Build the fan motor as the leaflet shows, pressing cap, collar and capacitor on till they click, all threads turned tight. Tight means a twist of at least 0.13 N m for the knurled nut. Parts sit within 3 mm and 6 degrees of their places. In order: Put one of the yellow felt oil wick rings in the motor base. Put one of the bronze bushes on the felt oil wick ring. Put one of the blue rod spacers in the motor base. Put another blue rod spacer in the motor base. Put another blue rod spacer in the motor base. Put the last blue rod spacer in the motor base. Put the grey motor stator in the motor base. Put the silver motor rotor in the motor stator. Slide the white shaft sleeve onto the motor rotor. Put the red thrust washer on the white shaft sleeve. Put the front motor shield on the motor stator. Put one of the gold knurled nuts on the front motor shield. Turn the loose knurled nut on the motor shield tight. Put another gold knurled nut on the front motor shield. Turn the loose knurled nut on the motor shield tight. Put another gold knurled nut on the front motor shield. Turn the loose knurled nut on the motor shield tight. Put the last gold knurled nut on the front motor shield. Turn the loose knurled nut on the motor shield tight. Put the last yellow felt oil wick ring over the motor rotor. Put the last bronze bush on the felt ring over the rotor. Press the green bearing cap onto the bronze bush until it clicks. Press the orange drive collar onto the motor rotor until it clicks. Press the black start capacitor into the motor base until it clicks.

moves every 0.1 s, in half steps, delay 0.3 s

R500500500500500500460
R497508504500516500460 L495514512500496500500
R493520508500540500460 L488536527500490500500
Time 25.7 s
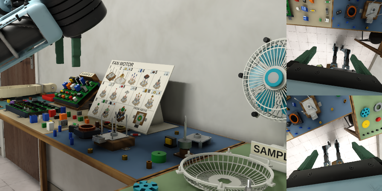C510 R449519478500600500555500417110e469485407 L394517544500600500555500417110e335487586

R488532516500562500460 L480558546500484500500
R482542521500580500470e492486511 L474572560500480500500
R481546524500592500500e489482513 L471580567500478500500
R482546521500594500500e490484515 L469582568500476500500
R484546520500594500500e501504522 L471582567500476500500
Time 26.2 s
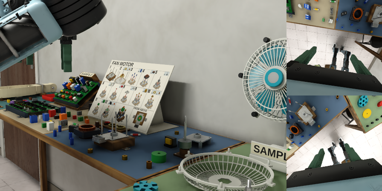C510 R447524481500600500523500403058e468484408 L391526551500600500562500422110e330492589

R483546523502594499500e505510525 L471580567503478501500
R483548523502596499500e497498524 L475568555503482501500
R482548521500596500500e490488524 L481550540500486500500
R482546521501594502500e489486525 L488530523500492500500
R484546520500592500500e495498528
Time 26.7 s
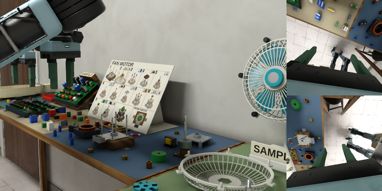C510 R442537487500600500440500420050e467483413 L383548569500600500578500437110e313507593

R484544520502592499500e501510531
R482548521502592499500e498506533
R482548521500594500500e487492535
R482546521500594500500
R483544523502594499500
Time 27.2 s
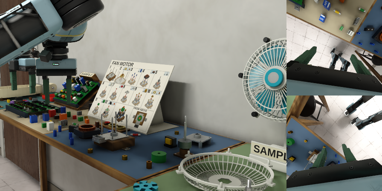C510 R437550493500600500400500496050e465482421 L381553573500600500581500441110e308512592

R483546523502596499500
R482548521501594502500e475488541
R482546521501592502500e479494541
R484544520500590500500e501526538
R484544520500590500500e514546533
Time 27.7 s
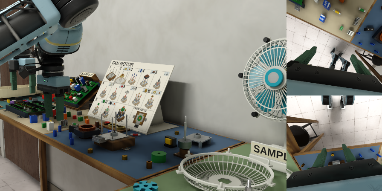C510 R432563499500600500434500575050e461480432 L381553573500600500581500441110e308512592

R485542518500582500500e512544530
R487530514500562500500e502522524
R493518508502540499500e498506513
R497508504e497500506
R498502501500504500500
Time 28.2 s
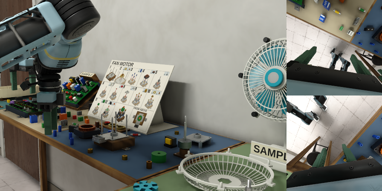C510 R428575504500600499507501600050e461486442 L381553573500600500581500441110e308512592

hold
hold
B503501501
B512504505
B525509512
B539514518
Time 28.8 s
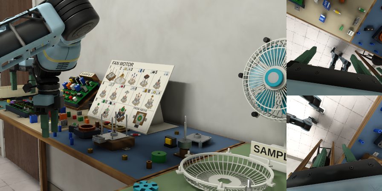C510 R427576505500600500519500598050e460487444 L381553573500600500581500441110e308511592

B549518522
B554520524
B555520525
B553519524
L500500500 B546516521
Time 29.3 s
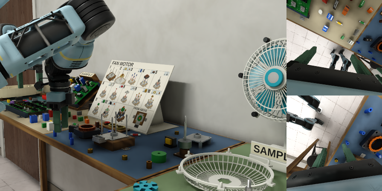C510 R434576522500600500514500599050e470487463 L385553588500600500583500445110e311511604

B536513516
B523508510
hold
hold
hold
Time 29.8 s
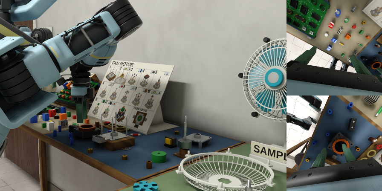C510 R444577553500600500506500600050e484487496 L390554615500600500588500452110e315511624

hold
hold
hold
hold
hold
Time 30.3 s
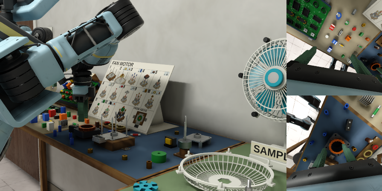C510 R444576554500600500505500600050e485487499 L390553616500600500588500452110e315511625

hold
hold
R515502519
R529502541
R545504560
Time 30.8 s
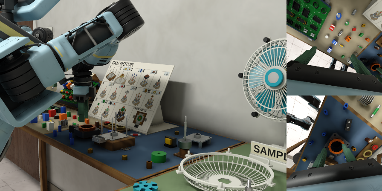C510 R445576555500600500505500600050e485487499 L390553616500600500588500452110e315511625

R553504571
R556504576
R554504577
R556504576
R553504571
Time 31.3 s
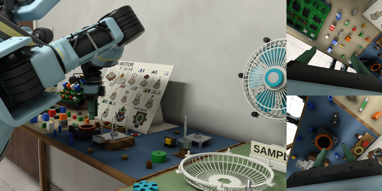C510 R454577567500600500505500600050e486492503 L390553616500600500588500452110e315511625

R540504556
R528504537
R513502520
hold
hold
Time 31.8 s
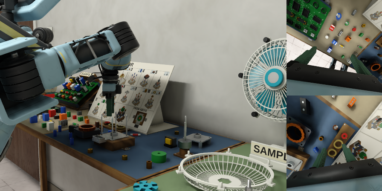C510 R468578585500600499505501600050e481503512 L390553616500600500588500452110e315511625

hold
hold
R500516500
R500534500
R500546500
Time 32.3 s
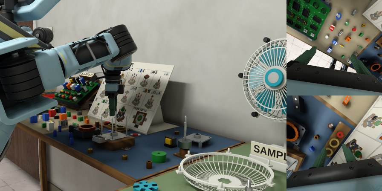C510 R469578588500600500505500600050e480504514 L390553616500600500588500452110e315511625

R500548500
R500538500
R498526501
R500514500
R500506500
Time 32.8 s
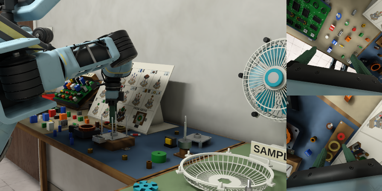C510 R469587588500600500505500600050e481509515 L390553616500600500588500452110e315511625

hold
R500500500500500500488
hold
hold
hold
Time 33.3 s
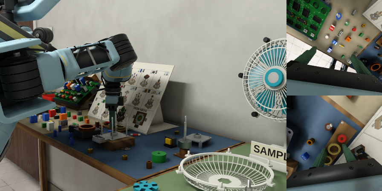C510 R469591588500600500505500600050e480511516 L390553616500600500588500452110e315511625

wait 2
R500472500
R501442497500498500500
R502424483500492500500e510450476
R502424462498484501500e518442463
R507434439500474500500
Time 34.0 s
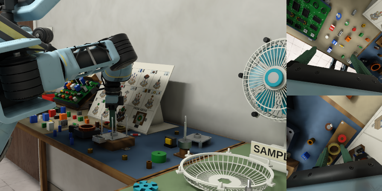C510 R469589588500600500505500600038e481510515 L390553616500600500588500452110e315511625

R510448419500468500500
R511456412498464501500
R510456410498464501500
R510458410500464500500
R510462410500464500500
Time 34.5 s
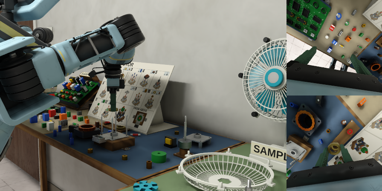C510 R471571575501600500487500599038e488496503 L390553616500600500588500452110e315511625

R511476412498462501500
R511490412498464501500
R511500412498464501500e522498419
R510506419500466500500
R506524442497476499500
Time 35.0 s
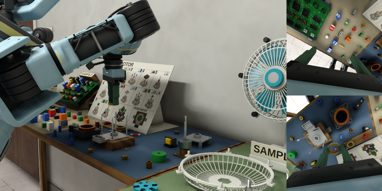C510 R473560551500600501454500589038e497489479 L390553616500600500588500452110e315511625

R504544466497486499500
R503558485
R503562496
R500554500
R498544501
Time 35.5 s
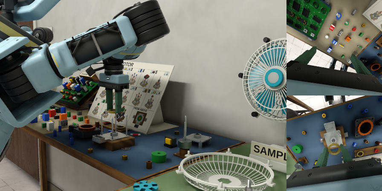C510 R475565533501600500433500574038e503492464 L390553616500600500588500452110e315512625

R500524500
R501508502
hold
R500500500
hold
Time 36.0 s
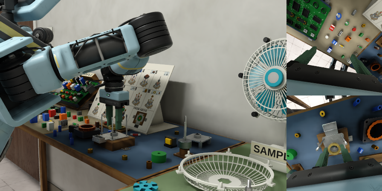C510 R475578533500600499433501574038e505498466 L390553616500600500588500452110e315511625

hold
R500508500506500494500
R497514499512500489500e496492500
R496512497513500486500
R497506499511500487500
R499506498
R500506500503500498500
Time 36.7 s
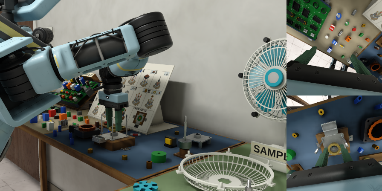C510 R475580533505600504433500574038e504497466 L390553616500600500588500452110e315512625

R501506502
R504504503498500501500
R504502503494500506500
R501502502489500513500
R500504500487500514500
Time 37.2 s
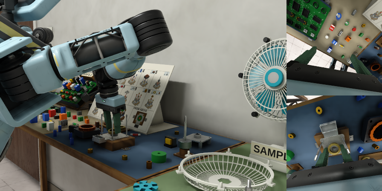C510 R475581533511599510433500574038e504497465 L390553616500600500588500452110e315512625

R500506500488500511500
hold
R500502500499500503500
R499500498
R499500498500500500500
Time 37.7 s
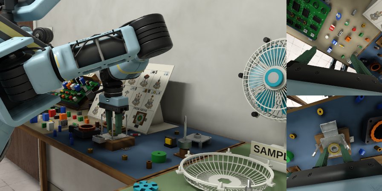C510 R475582533501600501433500574038e505499467 L390553616500600500588500452110e315512625

hold
hold
R500506500
R500512500
R500510500
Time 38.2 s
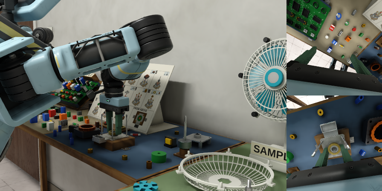C510 R475583533500600500433500574038e505500467 L390553616500600500588500452110e315512625

hold
hold
R500500500500500500509
hold
hold
hold
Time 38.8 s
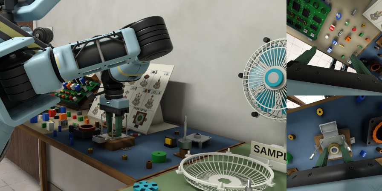C510 R475584533500600500433500574038e505500467 L390553616500600500588500452110e315512625

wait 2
R500474500
R500442500e493468483
R500416500e488458482
R498406501e487458480
R497420504e487466489
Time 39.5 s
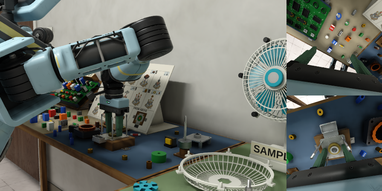C510 R475582533500600500433500574047e505499467 L390553616500600500588500452110e315512625

R495446512500500500478e487474505
R485474538
R473494567
R465508586498500501500
R462516592
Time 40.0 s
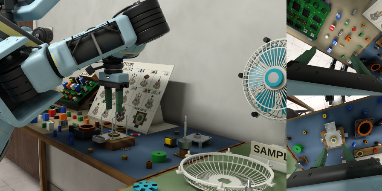C510 R475562534500600500433500574047e502490463 L390553616500600500588500452110e315511625

R463532589
R465548586e467524589
R468558579e468532582
R472562573e467536576
R478552556e474534556
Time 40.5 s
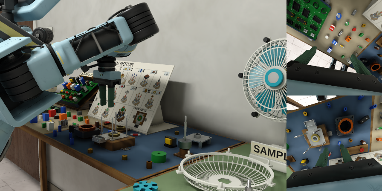C510 R466564556500600499433501574031e495491487 L390553616500600500588500452110e315511625

R485536538
R495518519
hold
hold
hold
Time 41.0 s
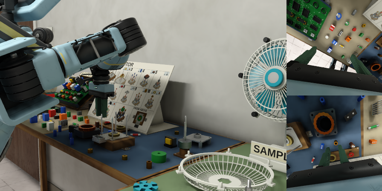C510 R459578573500600499433501574025e487500505 L390553616500600500588500452110e315512625

hold
R498526501
R497552499
R499556498
R500542500
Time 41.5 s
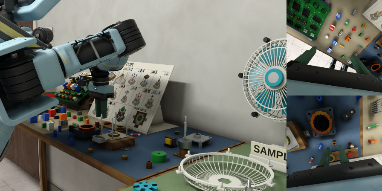C510 R459579573500600500433500574025e487500505 L390553616500600500588500452110e315512625

R500522500
R500508500
hold
R500500500500500500474
hold
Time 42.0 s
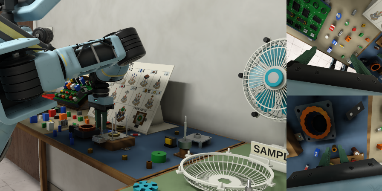C510 R458590573500600500433500574025e487506508 L390553616500600500588500452110e315512625

hold
hold
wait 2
R500472500
R502442499500498500500
R506420490500488500500
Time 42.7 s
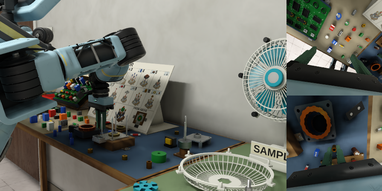C510 R458590573500600500433500574015e487507508 L390553616500600500588500452110e315512625

R511414474500472500500
R522422449500444500500e529460441
R530438426498418501500e540470423
R533448415498408501500e545482411
R535450414498406501500e540490411
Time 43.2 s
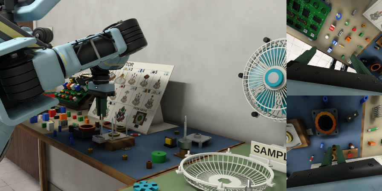C510 R460574571501600500426500567015e489499502 L390553616500600500588500452110e315512625

R536458416498404501500e537500411
R536468416500404500500e533506411
R535486419500410500500e529516416
R530502426497418499500e525522425
R522528449497442499500e518530454
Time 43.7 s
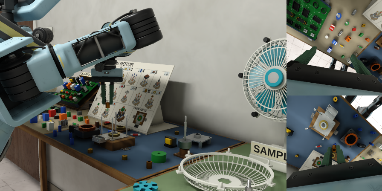C510 R469560549500600500401500490015e500494479 L390553616500600500588500452110e315511625

R511548475500470500500e512530477
R504562491500488500500e508528498
R502562499
R500554500
R500544500
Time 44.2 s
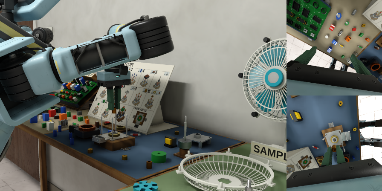C510 R475563533500600500425500434015e506500462 L390553616500600500588500452110e315512625

R498524501
hold
R500500500
hold
hold
